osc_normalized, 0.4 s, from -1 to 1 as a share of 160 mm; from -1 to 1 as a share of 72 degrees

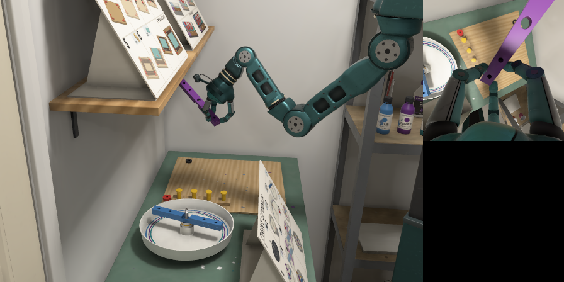R 607 110 343, 39 -19 -90, -25 -96 9, 36, tips 0 -21 156, 25 15 153, -25 14 153. Base. Camera -344 1258 869, 59 -71 -39, -76 -65 1

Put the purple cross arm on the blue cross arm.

[0.082, 0.205, -0.064, -0.187, -0.097, 0.312, 0.72, 0.000, 0.000, 0.000, 0.000, 0.000, 0.000, 0.000, 0.000, 0.000, 0.000, 0.000, 0.000]
